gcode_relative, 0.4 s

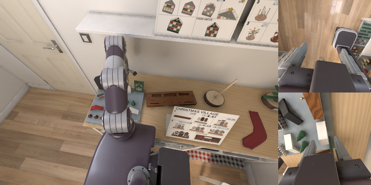R 164 -617 196, 0 -1 -100, 1 -100 1, 52. L 300 453 341, 0 0 -100, 0 -100 0, 94. Base. Head -80 59. Camera -47 -68 962, 9 -51 -86, -98 -17 0

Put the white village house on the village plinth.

T1 G91 G1 X6.4 Y3.4 Z-22.2 A0.5 B0.1 C0.0 S52.2
